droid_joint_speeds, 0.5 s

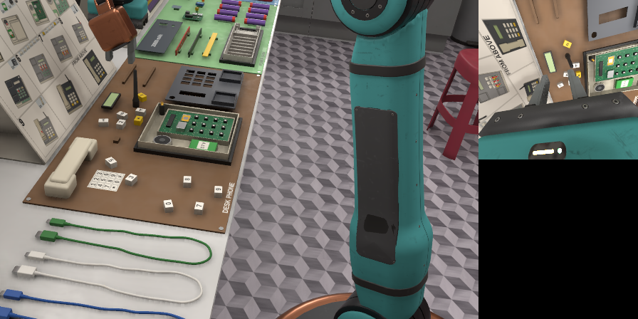R joints 12 9 93 0 78 -121, 733 -139 121, -1 0 -100, -94 -33 1, 37. Camera 49 745 635, 33 -75 -57, -89 -45 8

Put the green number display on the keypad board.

[-0.01, 0.08, 0.11, 0.00, -0.19, 0.01, 0.67]
